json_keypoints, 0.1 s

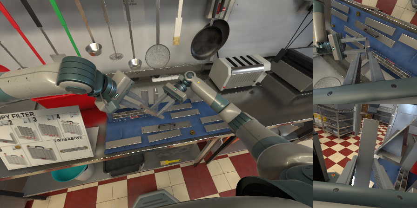R 518 -89 201, -46 82 -33, 87 49 0, 41. L 479 -16 322, 28 -50 -82, -41 71 -58, 20. Base. Head -12 49. Camera 134 -16 710, 64 -13 -75, -20 -98 0
{"right": {"points": [573.2, -188.4, 240.7, 491.2, -104.4, 201.2, 544.9, -74.5, 201.0]}, "left": {"points": [445.0, 44.5, 419.8, 470.7, -1.4, 310.1, 487.0, -29.9, 333.2]}, "base": [0.0, 0.0, 0.000], "head": [-0.202, 0.851]}

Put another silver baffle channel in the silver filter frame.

{"right": {"points": [576.3, -188.8, 240.9, 497.8, -102.8, 202.1, 542.6, -77.3, 202.1]}, "left": {"points": [444.4, 44.8, 419.9, 470.2, -1.3, 310.3, 486.4, -29.8, 333.5]}, "base": [0.0, 0.1, 0.000], "head": [-0.199, 0.851]}
